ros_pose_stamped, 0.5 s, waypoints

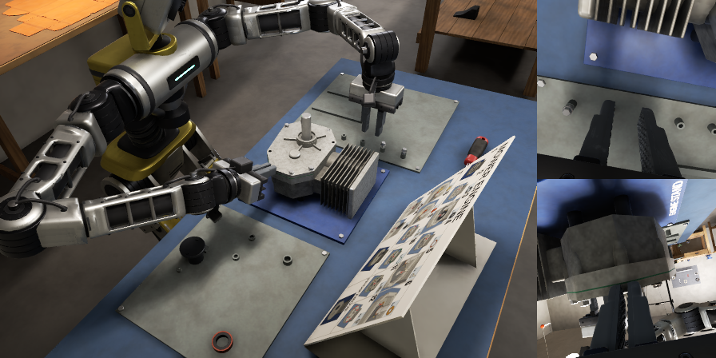R 378 -89 934, 18 91 -37, -98 20 0, 5. L 527 154 925, 0 0 -100, -100 9 0, 24. Base. Camera 770 -687 1577, -40 61 -68, 87 49 -7
right_pose: {position: {x: 0.3778, y: -0.0892, z: 0.9344}, orientation: {x: -0.526, y: 0.641, z: 0.354, w: 0.433}}
right_gripper: {position: 0.0050}
left_pose: {position: {x: 0.5273, y: 0.1539, z: 0.9255}, orientation: {x: 0.673, y: -0.740, z: -0.002, w: 0.000}}
left_gripper: {position: 0.0236}
base: {forward: 0.0000, left: 0.0000, turn_left: 0.000}

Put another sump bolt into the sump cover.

right_pose: {position: {x: 0.3772, y: -0.0863, z: 0.9333}, orientation: {x: -0.527, y: 0.640, z: 0.356, w: 0.431}}
right_gripper: {position: 0.0075}
left_pose: {position: {x: 0.5479, y: 0.2012, z: 0.8879}, orientation: {x: 0.848, y: -0.529, z: -0.001, w: -0.001}}
base: {forward: 0.0002, left: 0.0000, turn_left: 0.000}
